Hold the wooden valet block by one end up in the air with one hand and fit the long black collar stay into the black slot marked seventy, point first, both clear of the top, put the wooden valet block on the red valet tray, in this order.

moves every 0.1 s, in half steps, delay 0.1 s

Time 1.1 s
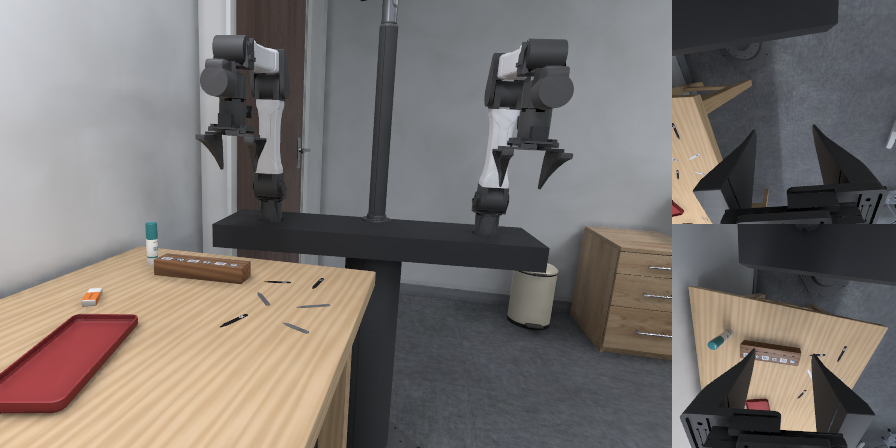C512 R443527501501600500599499489075 L596527477500600500599500488075

hold
R497502493497504503500 L490506491497502499500
R494506483494512507500 L476514475496504500500
R486512480493526511500 L452524469499508496500
R483516483499540515500 L426534472504510492500
R482522481501552521500 L401542479508514488500
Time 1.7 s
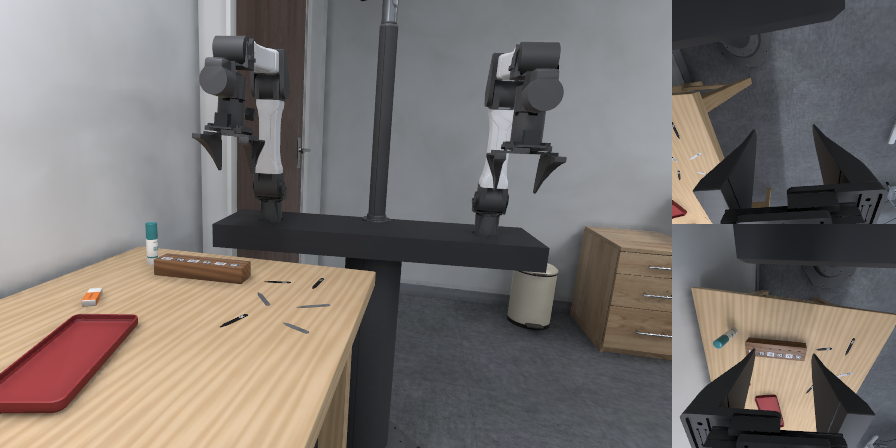C512 R441528499495600496598504478075 L590530473502600499599498485075

R479528473498560524500 L387546484508514486500
R477532466493562526500 L381548489505512485500
R477532462491562527500 L378548494501510487494
R477536462490562525500 L374548500500510487500
R480538463488562526500 L374550506497508491490
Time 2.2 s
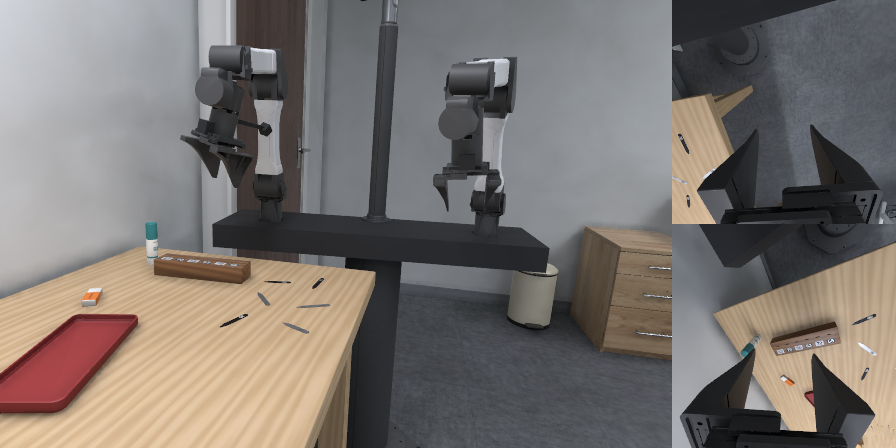C512 R437534492475597499574518436075 L564541470512599503596489475069

R480542463486560526500 L371550509493506494500
R481544460484560527500 L374550511490504497490
R481546460484558527500 L372550507487502500500
R482550462483556528500 L372552507487502505492
R482554464481554528500 L371554508485500510500
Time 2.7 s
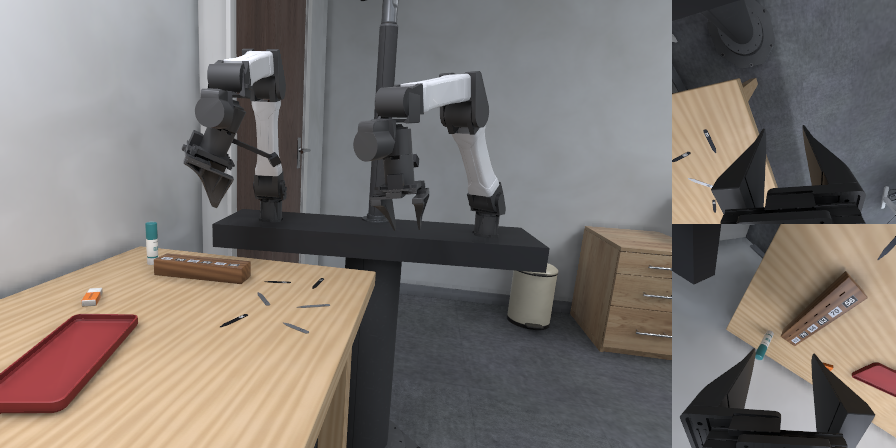C512 R432544482457590504531519407075 L534552471515599496595484473041

R483556466481552528500 L371552509484498514500
R484556470481548528500 L376550510485498516500
R487558475482540526500 L381548508485496518500
R492554484486530520500 L400546505487496518500
R494548489492520514500 L419544505490496514500
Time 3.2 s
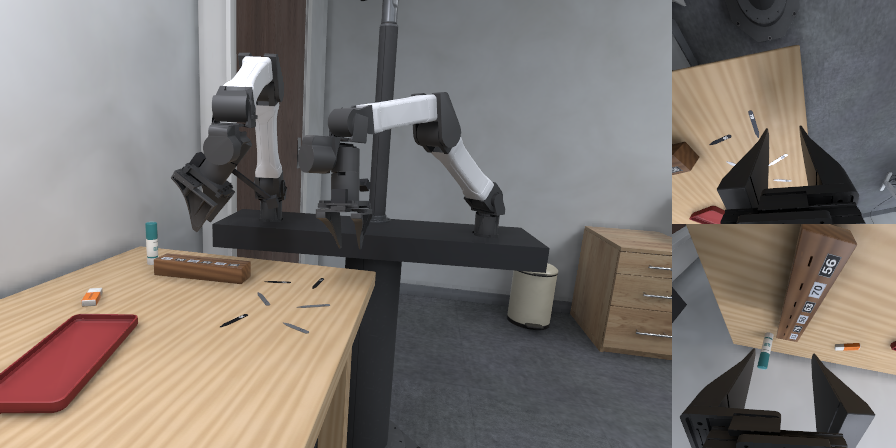C512 R429556475441580510490506401075 L506563472502599483597494476041

R498536494495512508500 L443538502495498508500
R499522498 L466530500498500505500
L482520498
L491510499498500501500
hold
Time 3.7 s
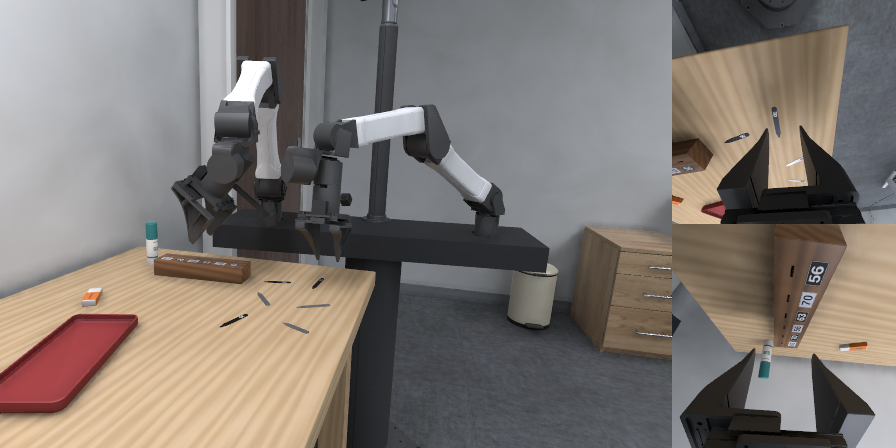C512 R428561474439578512483501401075 L496569472497598480597498477041

hold
L496506500500500500494
L494512500
L491520505498500501488
L489530506499498503500
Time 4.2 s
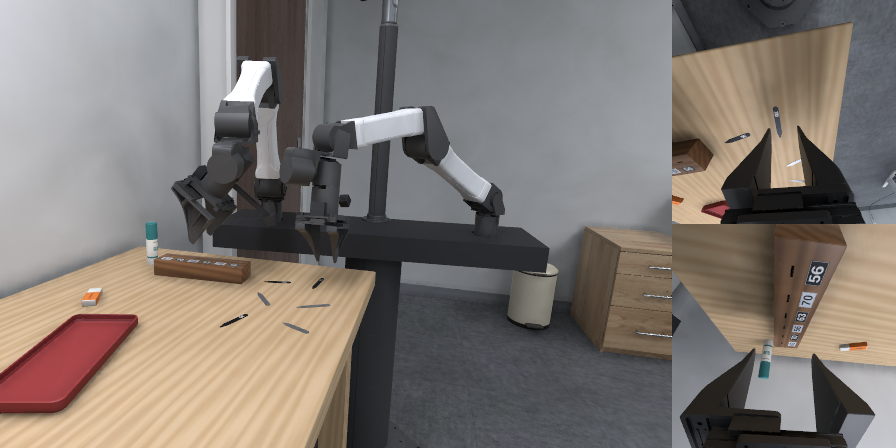C512 R428561474439578512483501401075 L495570472497598480597498477025

L489542506
L491538505501500502500
L493534503
L495532504
L498530505
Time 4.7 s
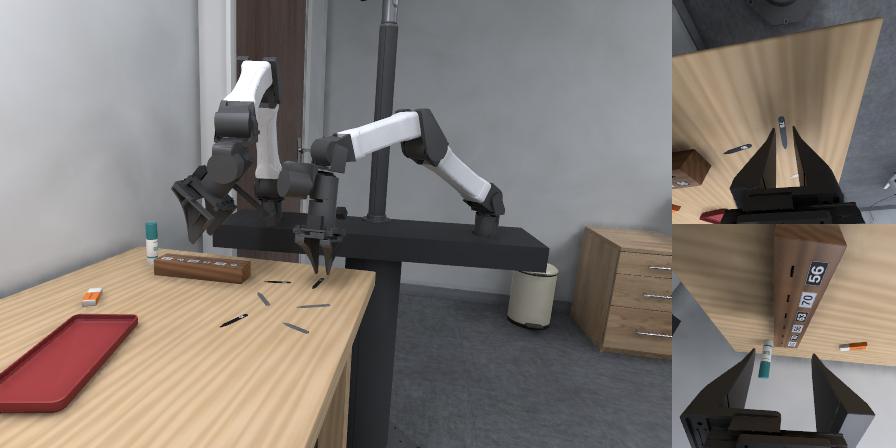C512 R428561474439578512483501401075 L493578473495598479597500478023

L500526504
L501524504
hold
L498516507502500499477
L500516506
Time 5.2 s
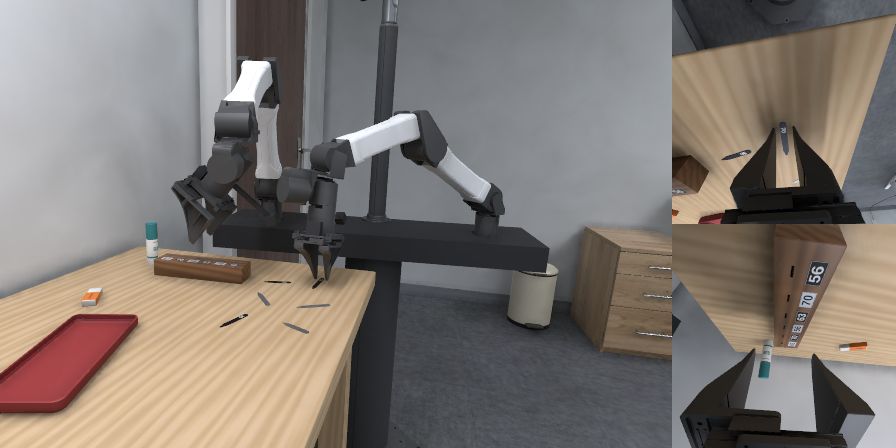C512 R428561474439578512483501401075 L493580473495598479597500478023

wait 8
L508514505
R504506499 L508500504
R511506496 L510482503505498496500
R520504490 L526450490508494499500
R527502488 L543424471513486506500
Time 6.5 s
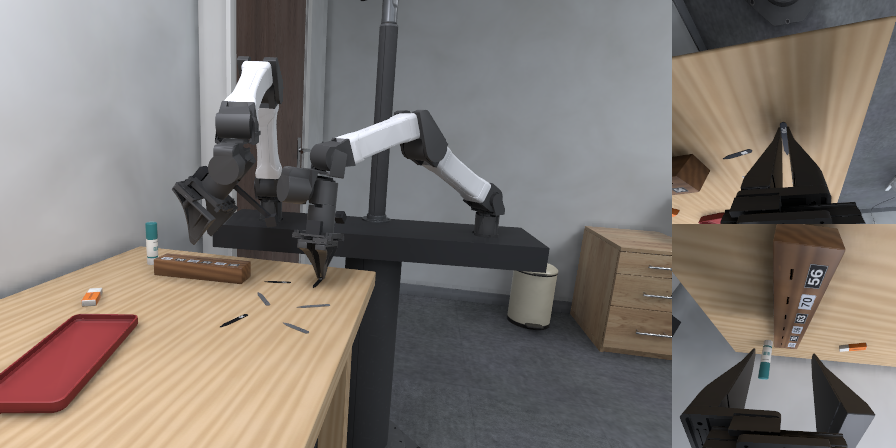C512 R429562474439578512483502401075 L493579473495598480598501478008

R534502483501502502500 L564408455519478512500
R539504484 L578400445521472518500
R541506485 L587400446522470524500
R543506488 L590402454521470528500
R543506488502500499500 L584404462518472532500
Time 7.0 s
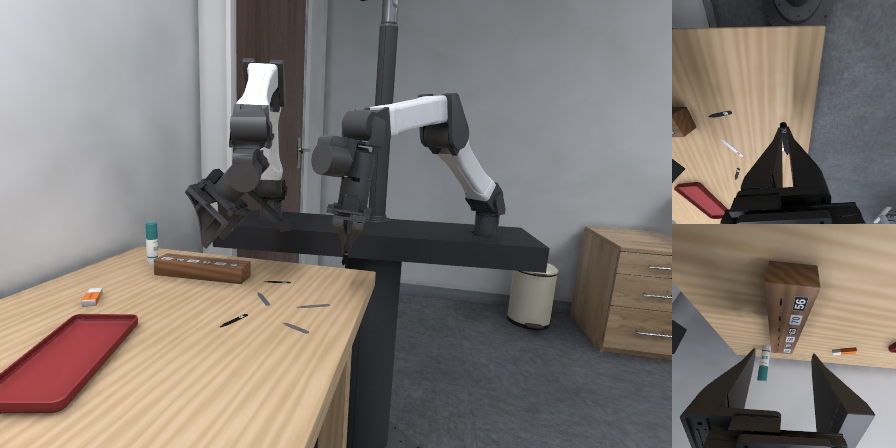C512 R437563471438577513482502402075 L508560463487599493599512496008

R541508489 L575410466514474531500
R533508492 L561420475508480527500
R526506495503500501500 L548434480505484524500
R518504497 L536450487501490519500
R514502497 L521466492500494513500
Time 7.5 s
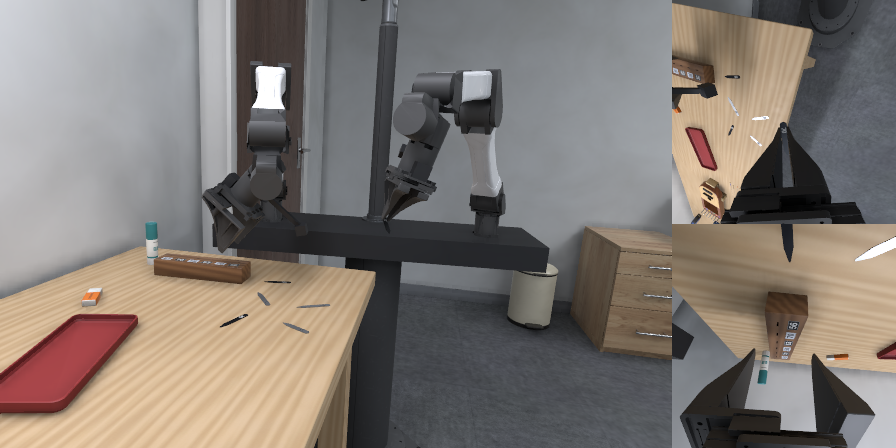C512 R445564469438577513482503402075 L525541456466594498593534517008

L511480496
hold
hold
hold
R504512500499500498500
R504522500
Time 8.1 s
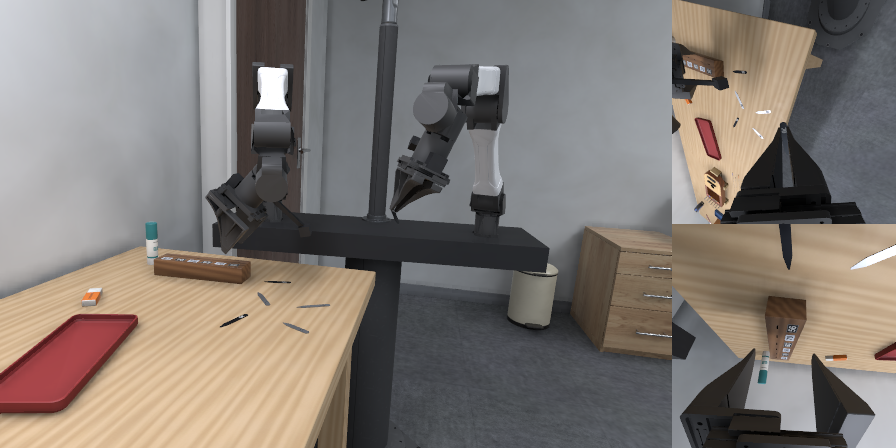C512 R446564469437577514483503402075 L527538455462592497590538520008

R505536502499500498500
R504544505499500498500
R504548505
R506546504499498498500
R503544501
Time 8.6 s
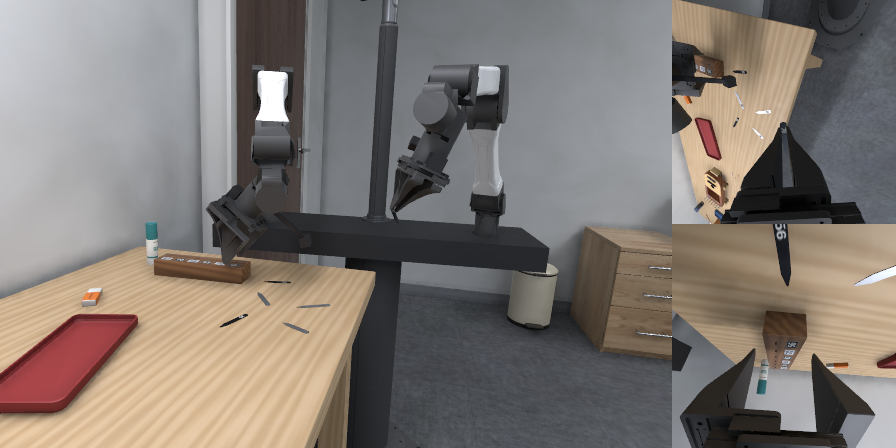C512 R447571469438578513482502402075 L527538455462592497590538520008

R501540502
R505534502
R505526502
hold
hold
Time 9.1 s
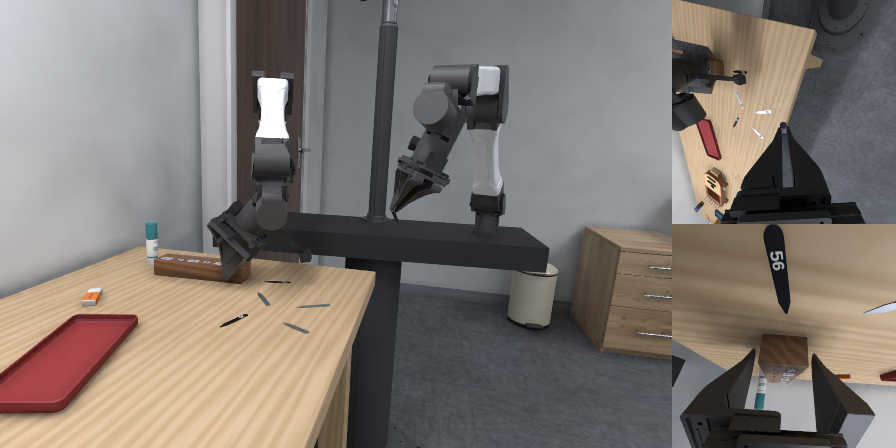C512 R447579469438578512483501402075 L527538455462592497590538520008

R503506503
R501506504502500499460
R501506504502500499460
R503506503502498499460
R501506502502500499460
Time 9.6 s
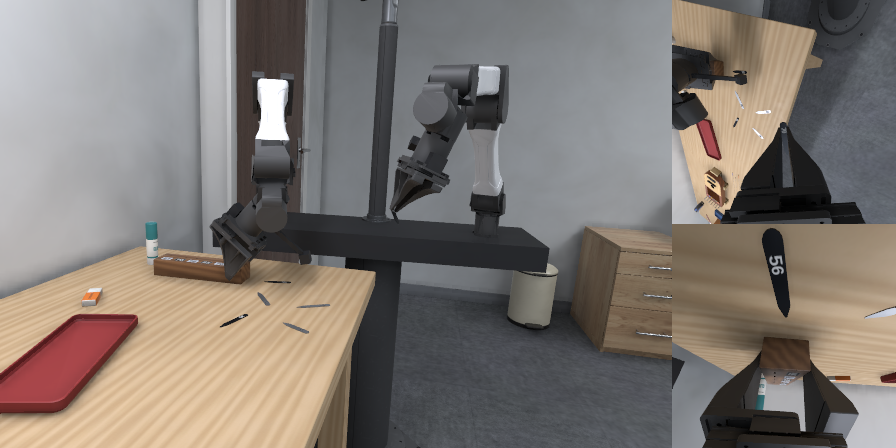C512 R447579469438578512483501402052 L527538455462592497590538520008

R503506503502500499490
R503506503502500499490
R501506502502500499490
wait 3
R501490502501500502500 L497492499500498504500
R500470500501498504500 L490492495501494508500
R503434497498490507500 L475490490506488517500
R514402486493478509500 L458486486513482525500
R534398477483460513500 L445482484521476535500
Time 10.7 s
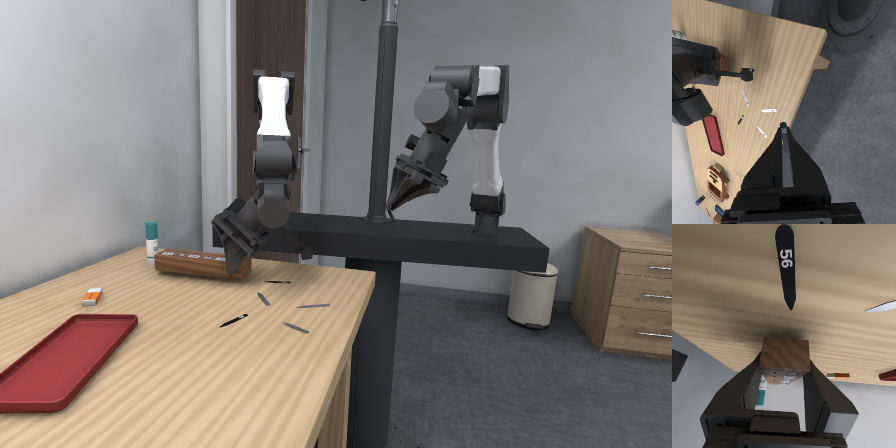C512 R448574470438577511486502401052 L524537453455589497586544525008

R555418471477444517500 L434480484527474539500
R569446472476434522500 L431472485532476541500
R575466477477434524500 L432466489535480542500
R578472480476436526500 L434458495539484541500
R582468478474438529500 L437450498541488540500
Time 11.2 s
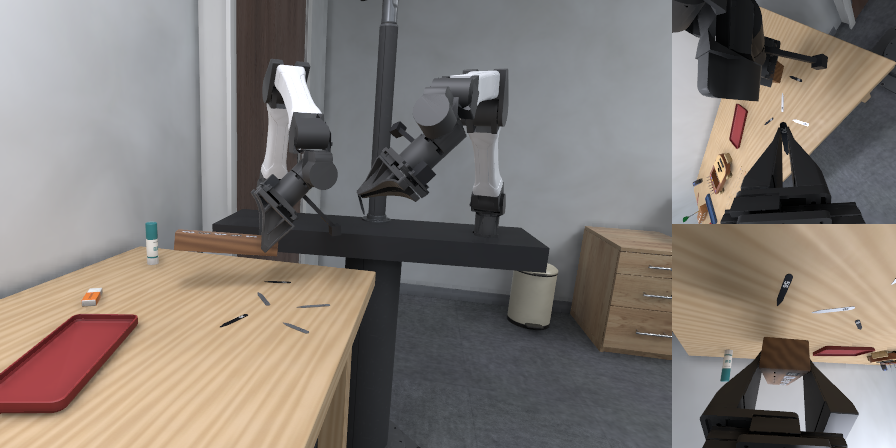C512 R465563464436570469532488406052 L508530451429570505563559551008

R587460476473440529500 L442444505544494537500
R592452477473442529500 L442442511545500535500
R594448482473446531500 L443446519544506533500
R591448486473454529500 L448454521543510529500
R579450490476464526500 L458470518538512522500
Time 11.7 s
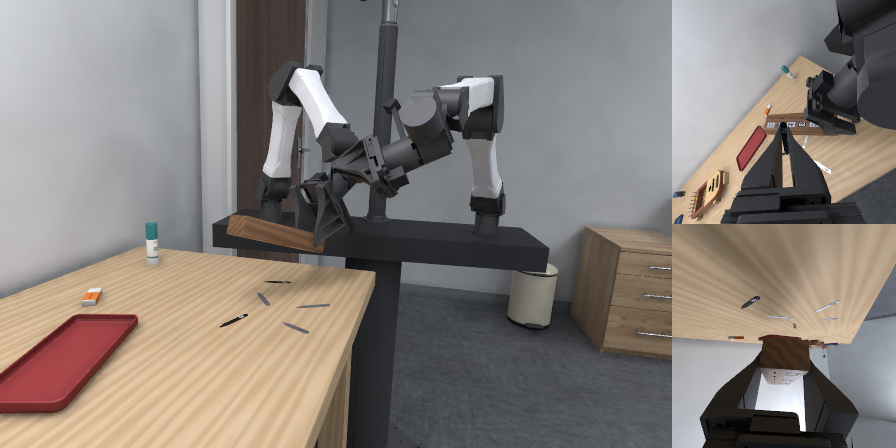C512 R487559463449552431575487435052 L495517453412542523545553572008

R563452492478474521500 L466486511532512516500
R542458493480484514500 L477502502519508510500
R525464493482492509500 L486512497510504505500
R510472492 L492510496503502503500
hold
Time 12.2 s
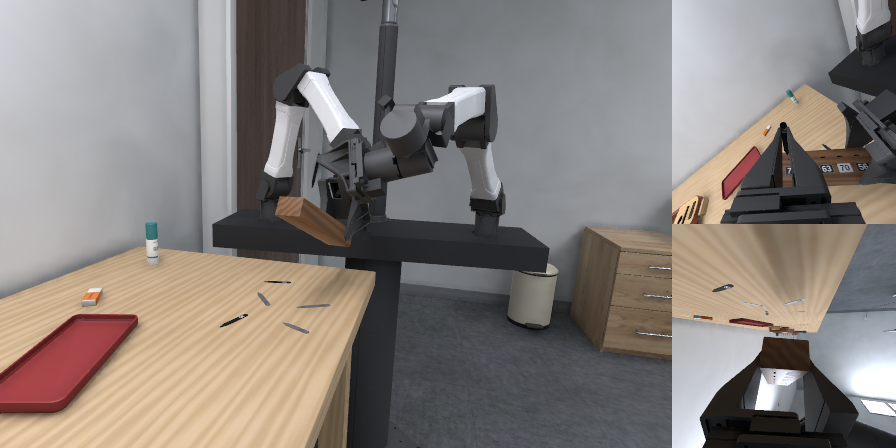C512 R499555463459541418588492452052 L490516454411529535544544578008

R498474490
hold
L497502503
L495508504
L493516505502504499500
L491526503
L489530500502504499500
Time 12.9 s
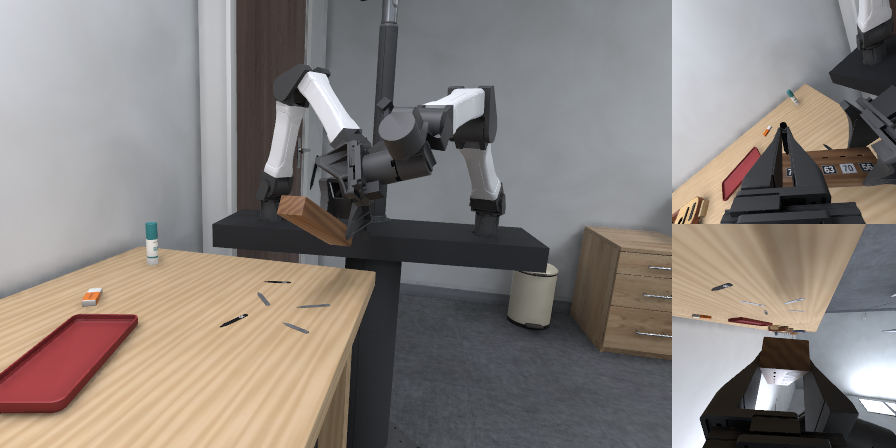C512 R500555463460541418588492453052 L489517454411528535545545578008

L492528495
L493524492
L494520496
L496516495
L495512498
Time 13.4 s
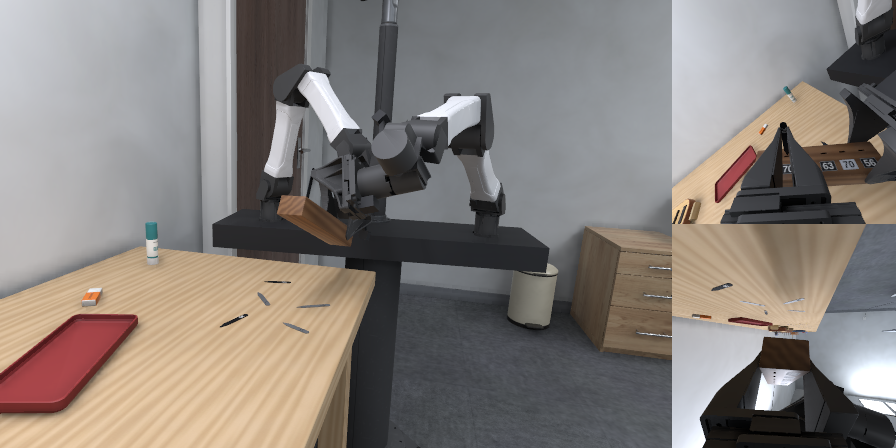C512 R500555463460541418588492453052 L488523452411529536546543578008

L493510498
hold
hold
hold
L499506498501502502500
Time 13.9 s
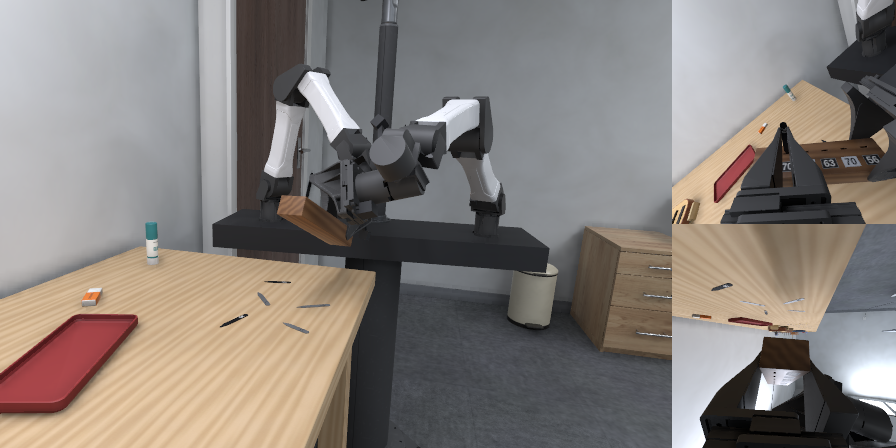C512 R500555463460541418588492453052 L487524452411529536546544577008

L499510496
L495514498
L494514496
L497516493
L496518495
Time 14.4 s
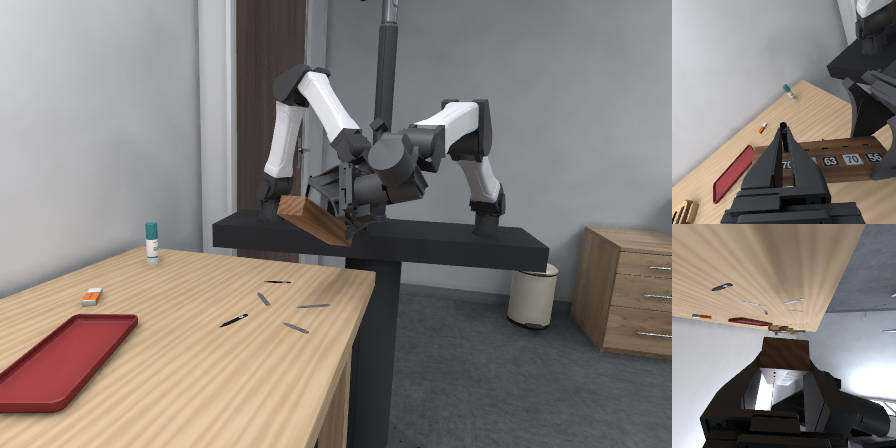C512 R500555463460541418588492453052 L487526450411528537546544577008

L496518495
L498518494
L497518497
L497516497
hold
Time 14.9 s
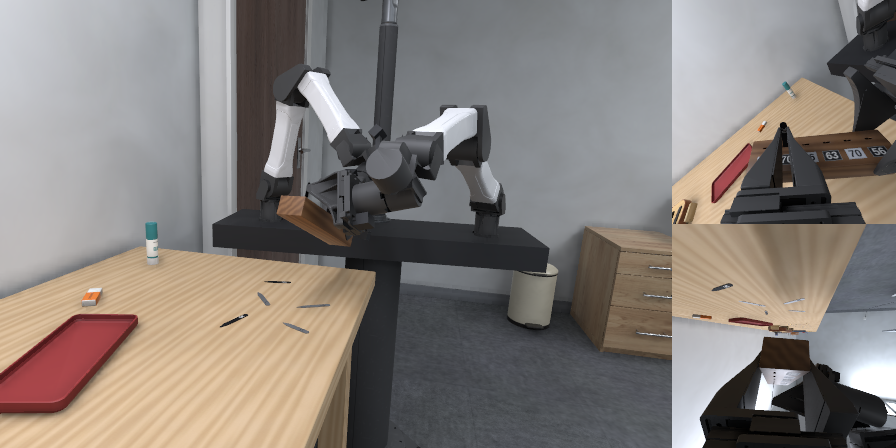C512 R500555463459541418588492452052 L486529449412528537546544577008

hold
hold
L501510497502500499519
hold
hold
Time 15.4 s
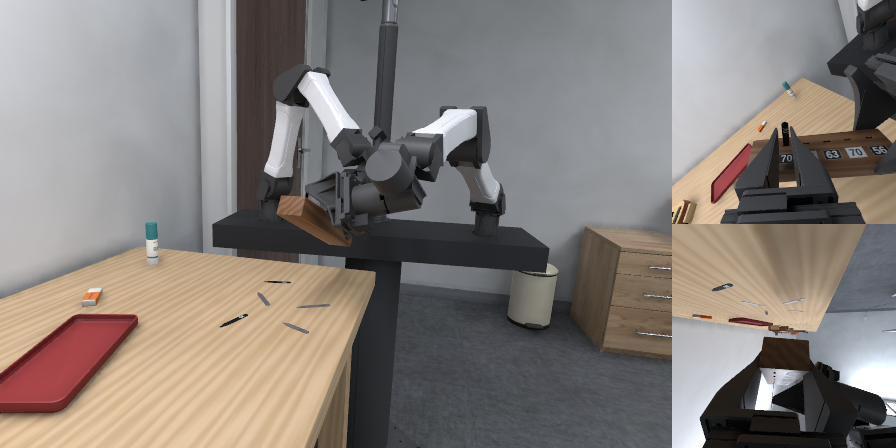C512 R499555463459541418588492452052 L486529449411528537546544577026

hold
L503508497
L512502491500500500500
L524494478497496499500
L542482457495490498500
R494474485490504502500 L554476439492484495500
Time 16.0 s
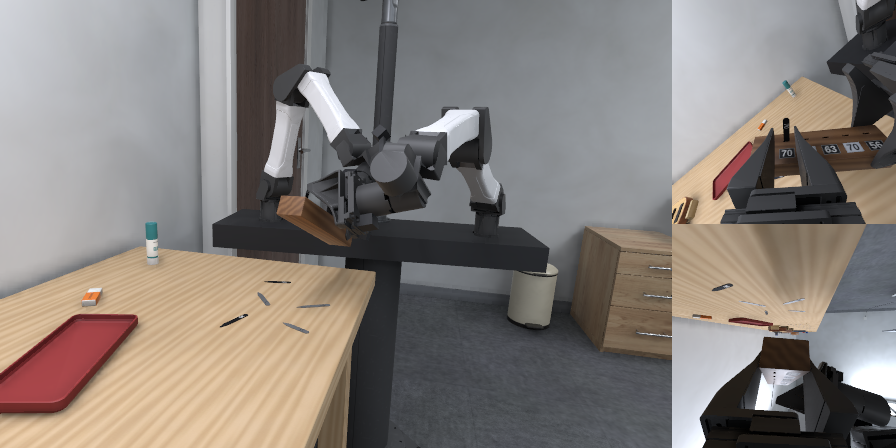C512 R499555463459541418588492452052 L489528447411529536545544577027

R487476477494504502500 L563470428487478494500
R474482465501504504500 L563470423484476491500
R451486443510506503500 L565472422483474489500
R430488426518508504500 L569466427481476490500
R416490418524506502500 L574470430481476488500
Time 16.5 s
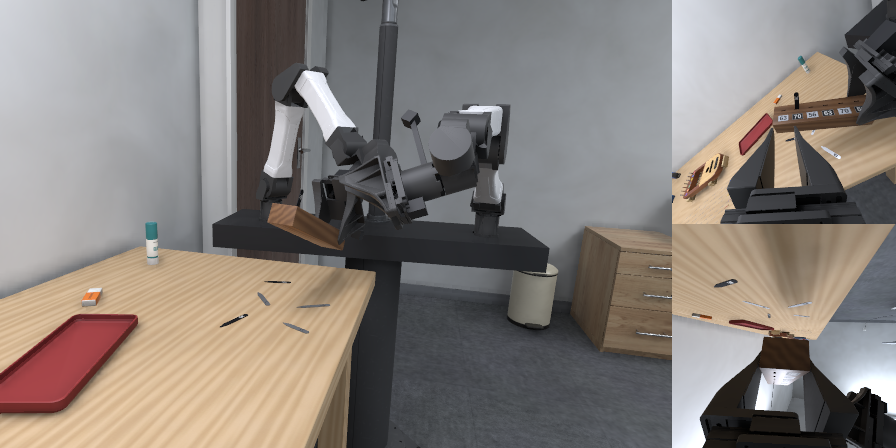C512 R493557458458548423588499452052 L503523430409537516534549580027

R407488415528502500500 L574476447480480486500
R400486415525498497500 L572492475482490485500
R395482413522494496500 L552510515490504485500
R393480412519492493500 L524518553498520490500
R391476413514490493500 L502518574505528496500
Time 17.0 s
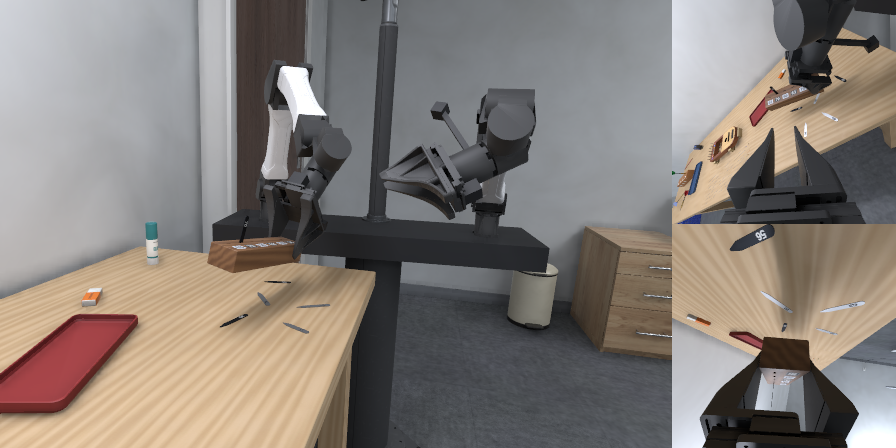C512 R472560442461569438590512457052 L518521425413548505535555576027

R389474413509488490500 L488510581507530502500
R387470414505484490500 L482508573508528504500
R385468415500480489500 L481510565508524504500
R383468415495478491500 L484508549506516504500
R384468417491476493500 L488508530505510502500
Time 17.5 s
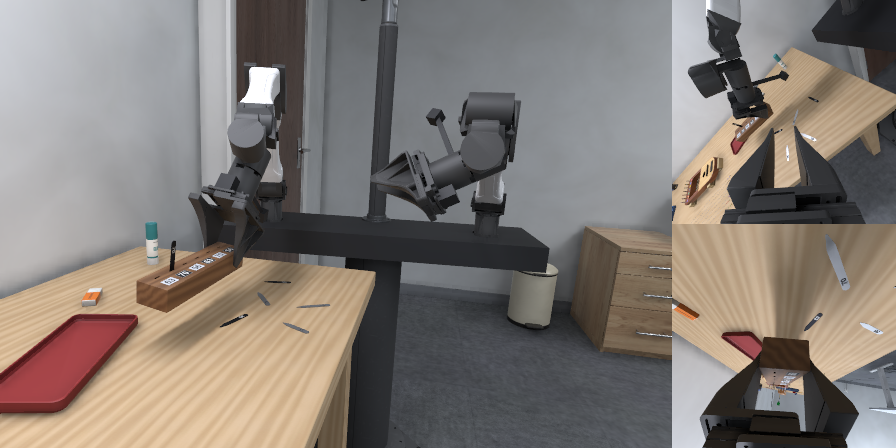C512 R451560428475580446595509470052 L515524440415547525549552570027

R386468418486474492500 L494504517
R389470420483472494500 L496496508501504502500
R394472420479470495500
R403476423476470498500
R420484427474472499500
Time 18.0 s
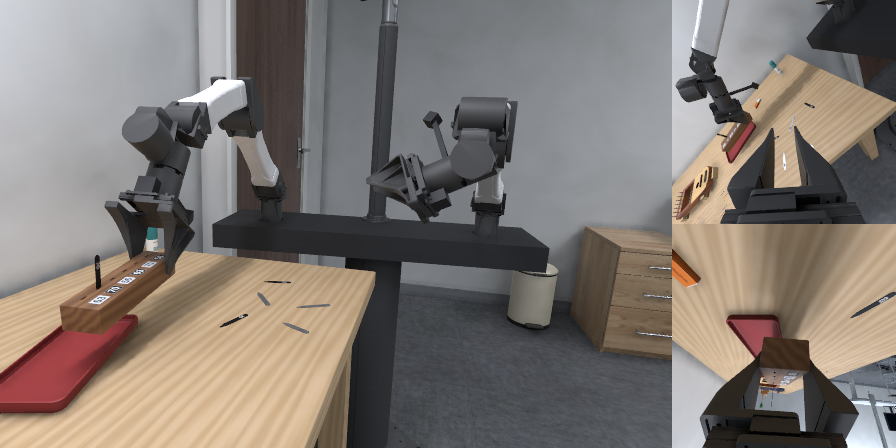C512 R425561413497581441600500495052 L514525444416546529552551569027

R440492437475478501500
R459494447477484502500
R473492457480490503500
R486480463
R492470467
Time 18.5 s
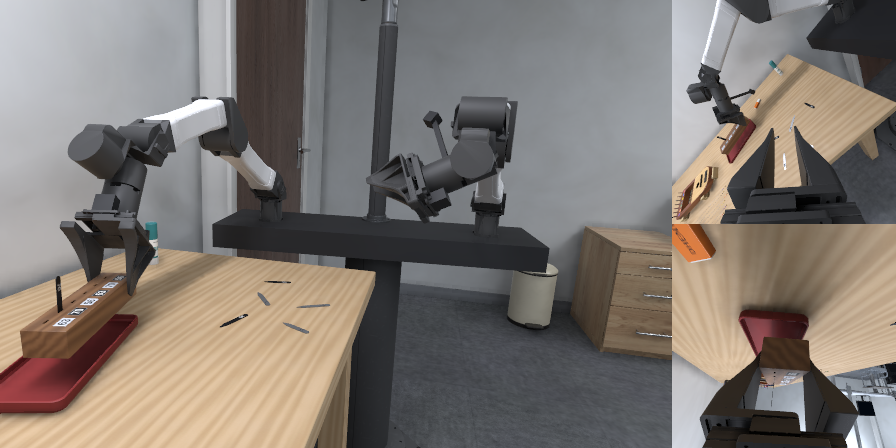C512 R415567405507577437600498508052 L514525444416546529552551569027

hold
hold
hold
R492460462
R488464455
R481470449481500505500
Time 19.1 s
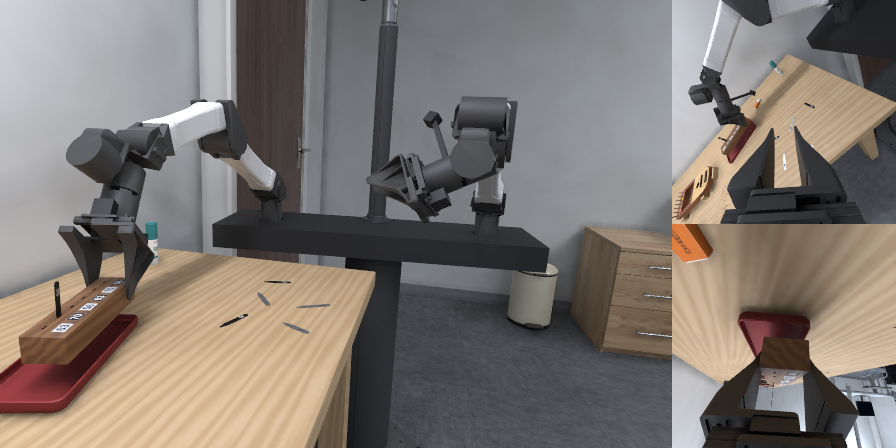C512 R415568404507577437600498508052 L514525444416546529552551569027

R487476447
R483480455482502503500
R486484463
R494486468
R491488469
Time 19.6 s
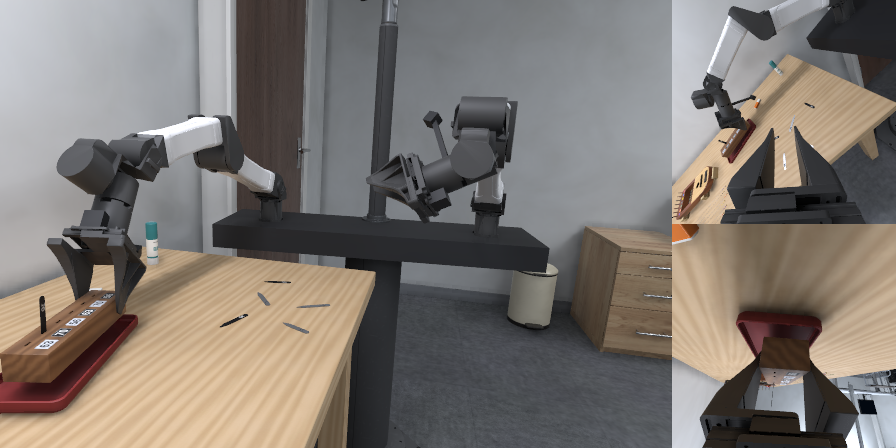C512 R413572400506576435600498507052 L514525444416546529552551569027

R490492474486500503500
R496496478491500503500
R496500484493500503500
R491498488493502503500
R497504493496500501500
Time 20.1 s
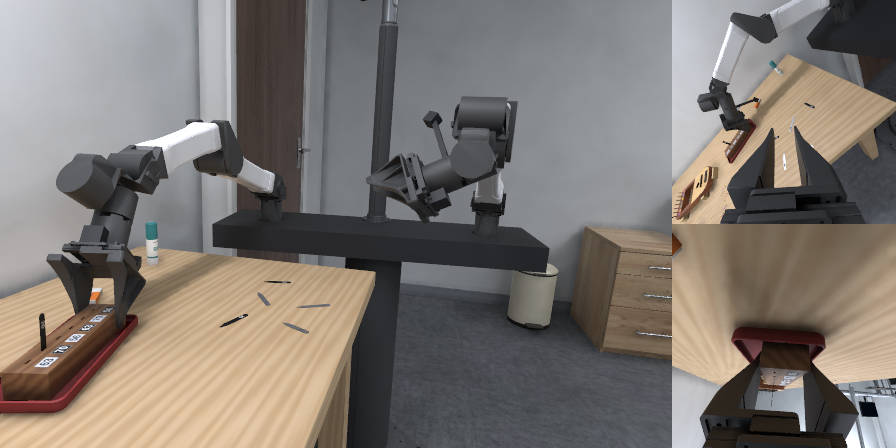C512 R413577400506576436600498507052 L514525444416546529552551569027

R495510498498500501500
R499508496500500500500
hold
hold
R499508496498500501500
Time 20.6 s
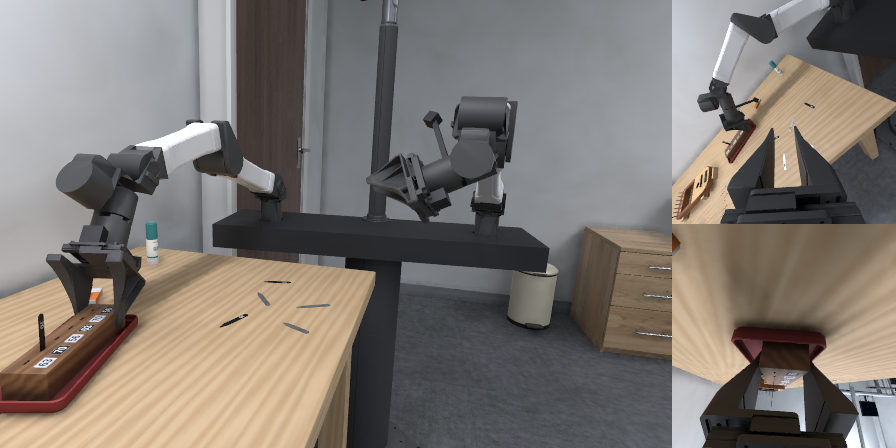C512 R413577400506576436600498506052 L514525444416546529552551569027

hold
hold
hold
R502500499500500500500
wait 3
R500500500500500500516
hold
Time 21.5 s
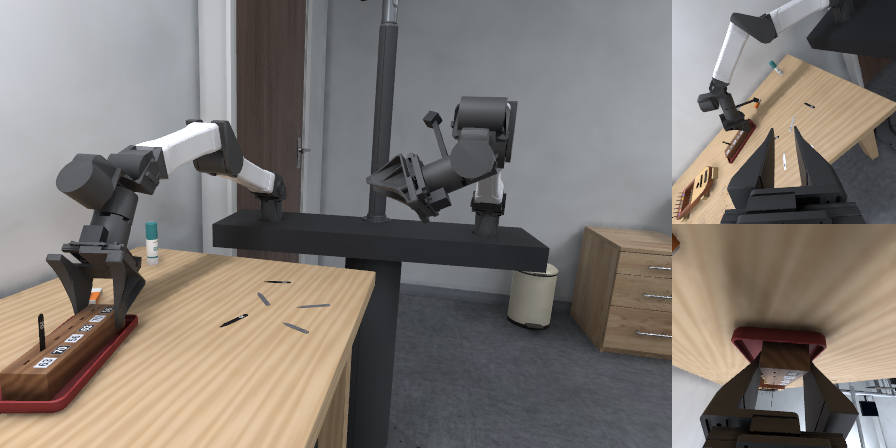C512 R413577400506576436600498506053 L514525444416546529552551569027

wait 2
R498498501
R496494501
R499484503
R498464507498500501500
R497442516498500501503
R497420527
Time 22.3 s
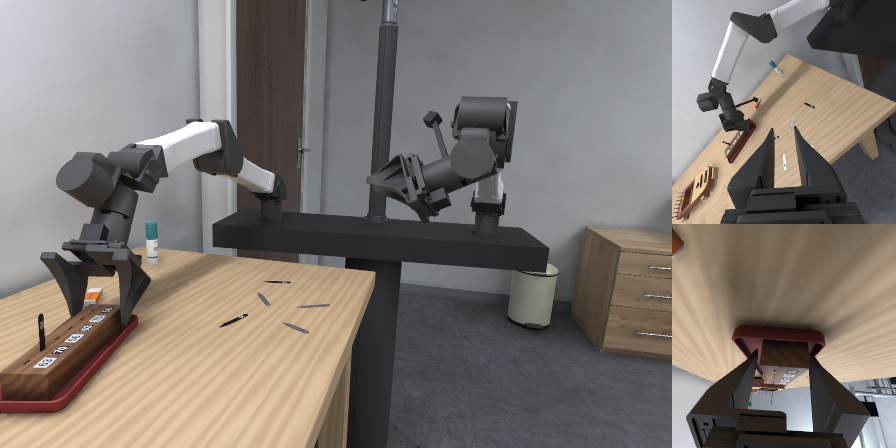C512 R413576400506576436600498506068 L514525444416546529552551569027

R494406534498500501505
R495400544
R496410546
R500434540
R500458530
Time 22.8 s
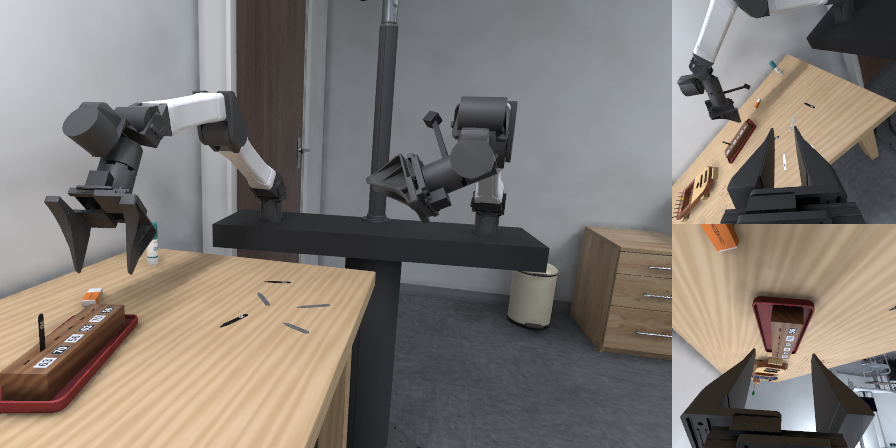C512 R412556408505576435600498506074 L514525444416546529552551569027

R503480518
hold
hold
hold
R500492504
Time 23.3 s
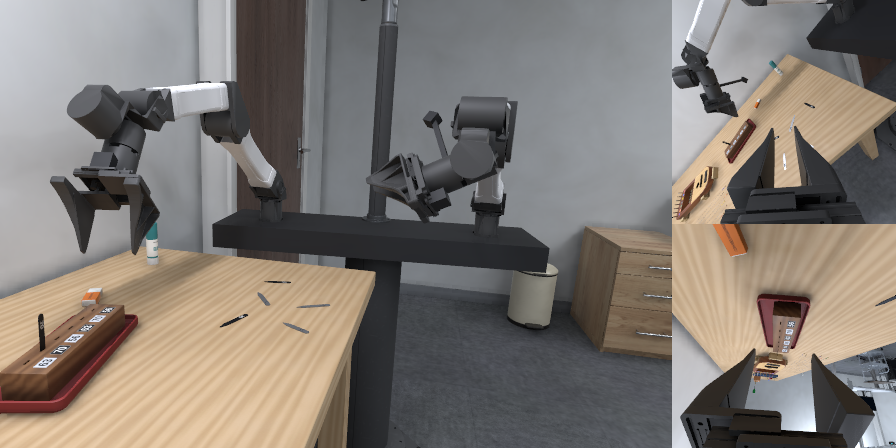C512 R412552412505576436600498506074 L514525444416546529552551569027

hold
hold
hold
hold
hold
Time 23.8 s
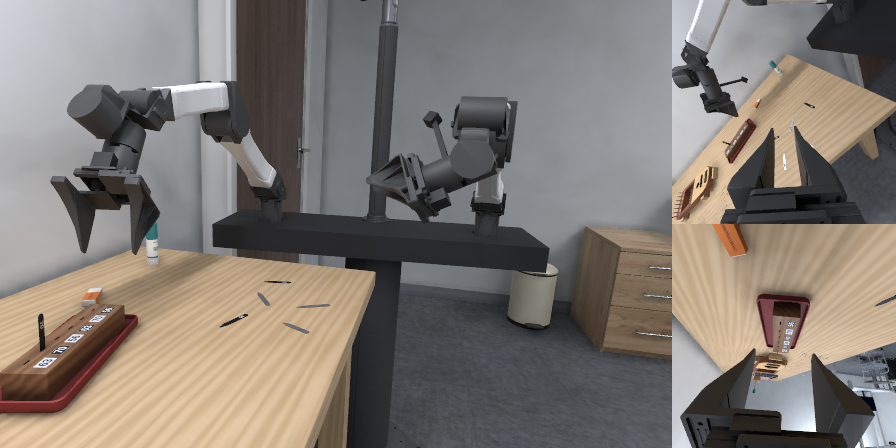C512 R412552412505576436600498506074 L514525444416546529552551569027

hold
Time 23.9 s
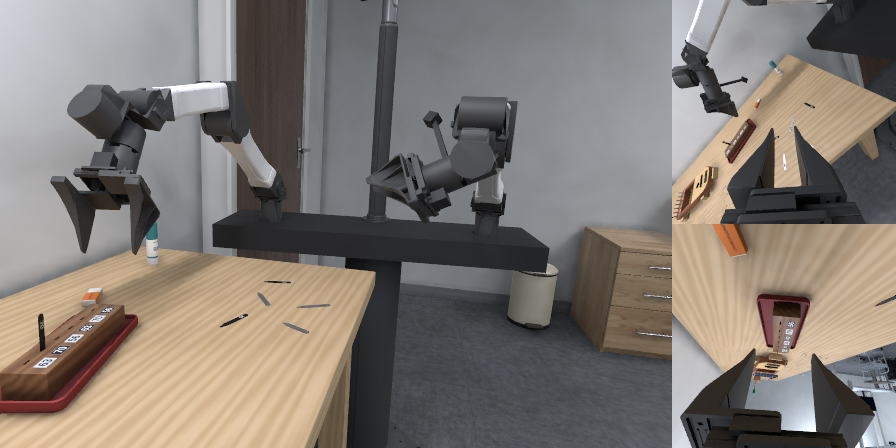C512 R412552412505576436600498506074 L514525444416546529552551569027

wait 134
L499500503
done
